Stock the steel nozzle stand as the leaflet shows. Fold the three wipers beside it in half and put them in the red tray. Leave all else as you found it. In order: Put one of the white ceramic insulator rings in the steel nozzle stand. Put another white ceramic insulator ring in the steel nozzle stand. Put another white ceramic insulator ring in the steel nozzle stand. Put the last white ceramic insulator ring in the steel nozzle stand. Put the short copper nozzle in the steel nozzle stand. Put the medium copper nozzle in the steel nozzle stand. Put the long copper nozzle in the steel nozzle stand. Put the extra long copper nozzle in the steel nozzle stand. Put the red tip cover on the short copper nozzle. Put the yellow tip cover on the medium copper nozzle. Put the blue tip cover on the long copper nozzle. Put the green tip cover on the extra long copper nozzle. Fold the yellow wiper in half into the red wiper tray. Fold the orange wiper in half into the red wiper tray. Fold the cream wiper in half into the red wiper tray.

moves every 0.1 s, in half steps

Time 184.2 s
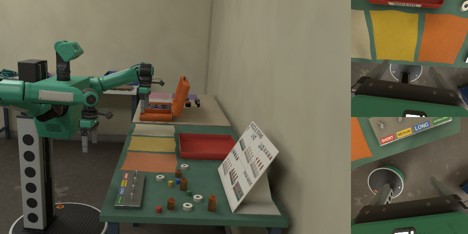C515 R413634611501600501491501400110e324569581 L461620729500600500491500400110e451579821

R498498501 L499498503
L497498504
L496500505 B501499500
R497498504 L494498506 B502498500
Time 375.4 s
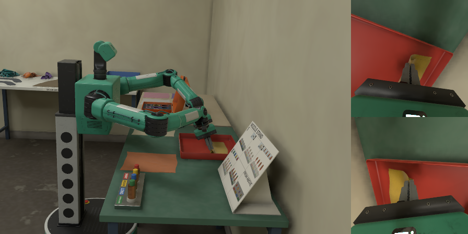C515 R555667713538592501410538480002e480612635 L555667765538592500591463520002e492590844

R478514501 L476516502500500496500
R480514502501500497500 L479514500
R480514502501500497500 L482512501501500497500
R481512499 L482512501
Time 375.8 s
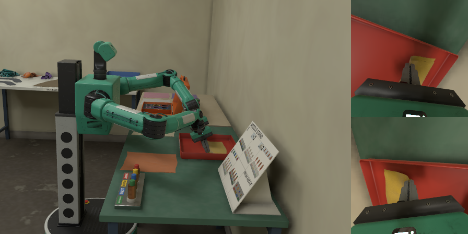C515 R551671713541591501411540480002e478614632 L550671765540591501590460520002e491591845

R482510501501500497500 L482510501501500497500
R485508502 L485510502
R487508501499500498500 L488508502499500498500
R491504500499500498500 L491504500499500498500
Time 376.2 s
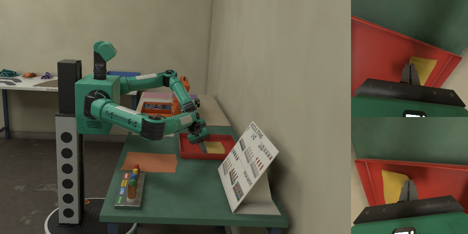C515 R548673712542591501411541480002e477615631 L547673765542591501589459520002e491592846

hold
L498498501
hold
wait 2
L500498500
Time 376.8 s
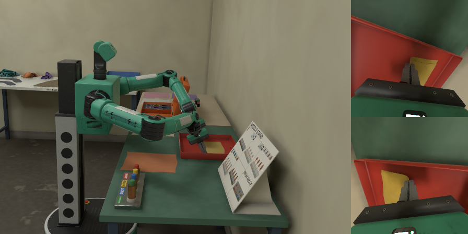C515 R547673712542591501411541480002e477616631 L547674765542591500589459520002e491592846

hold
hold
hold
R500498500500500500522 L498496501500500500522
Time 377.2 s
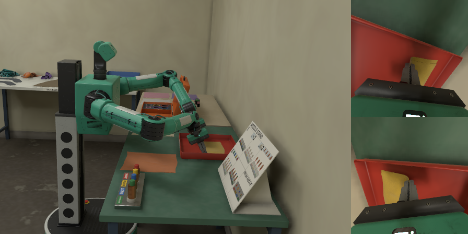C515 R547673712542591501411541480002e477616631 L547674765542591500589459520003e491592846

hold
R498496501
hold
hold
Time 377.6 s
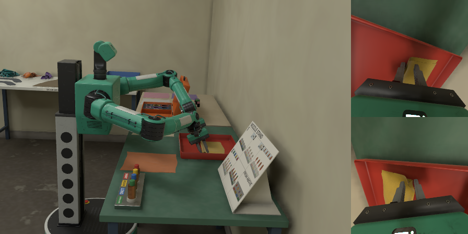C515 R548673712542591501411541480024e477615631 L547673764542591501589459520024e491592846

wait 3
R494492501 L494492501
R488486502 L488484502
R485480502 L485480502
R482476501500500500503 L482478501500500500503
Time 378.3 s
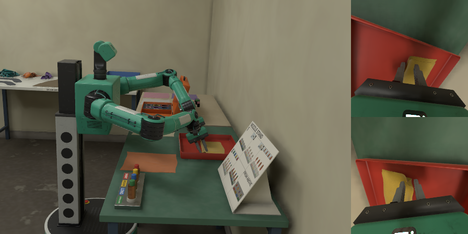C515 R546671712542591501411541480024e476614630 L545671765542591500589459520024e491590847

R482472501499500503500 L479474500499500503500
R480470502498500505503 L480470502500500504503
R480468502500500509500 L480468502500500509500
R479468500500500512504 L479468500500500512504
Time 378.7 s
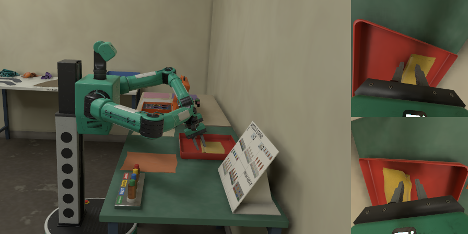C515 R542665712539592501410538480030e476612629 L541665764539592500590462520030e490587848

R482468501500500512500 L482468501500500512500
R482468501500500512503 L482468501500500512503e496482497
R482472501500500512500 L482470501500500512500
R483472503499500510500 L482474501500500509503
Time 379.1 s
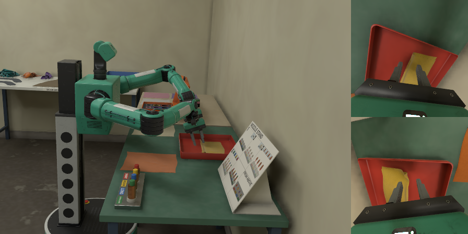C515 R538658712530595501407530480037e476608629 L538659764530595500593470520037e488583848

R488476502499500507500 L487478501499500507500
R489482501501500506500 L489482501499500507500
R493490499 L494488501
R496494500498500501503
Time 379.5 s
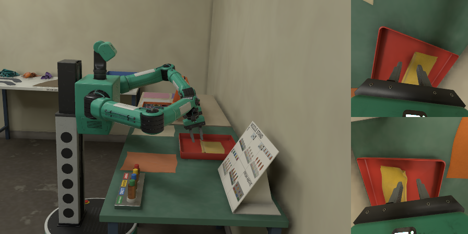C515 R536655712526597501405526480037e476607630 L536655764526597500595475520040e488582849

hold
hold
hold
hold
R489498492501500502500 L489498492
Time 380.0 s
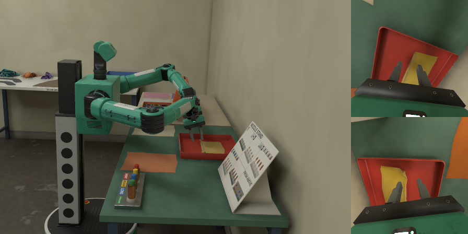C515 R536655712526597500405525480040e476606630 L536655764526597500595475520040e488582849

R480500484 L478498485501500502500
R472500479501502502500 L472498479500502504500
R470498475500502504500 L470498475500502504500
R467498475 L469500474500500504500
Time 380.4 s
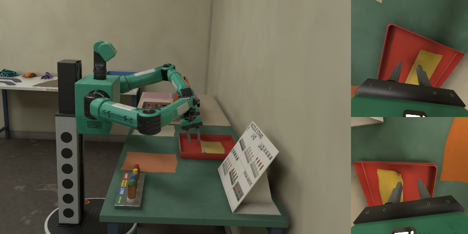C515 R531655708524597500405523480040e472607625 L531655760524597500595477519040e489581846

R467498473500502504500 L467500473500500504500
R463500470500502504500 L463498470500502504500
R461498467498502505503e471494473 L462498469500502504503e505502488
R458498466499502507500 L458498466500502504500e506498474
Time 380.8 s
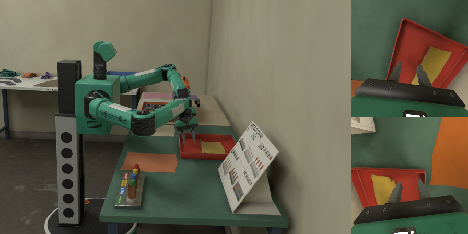C515 R524655701521598500404520482044e466607619 L524655753520598500596480518043e490581841

R457498464501502506500 L457500464500502504500e507500471
R453500462501502506500 L456500463501502506500e507502468
R453500462498502505500 L454498464499502507500e507500467
R453498462498502505500 L452498460499502507500
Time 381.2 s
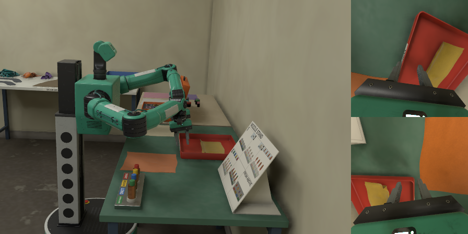C515 R515655692516599500403516483043e457606612 L514655745516599500597484517043e491580834

R450498459499502507500 L452498460498502505500
R450498459499502507500 L450498459498502505500
R450498459499502507503 L450500459499502507503
R450498459499502507500 L450500459501502506500
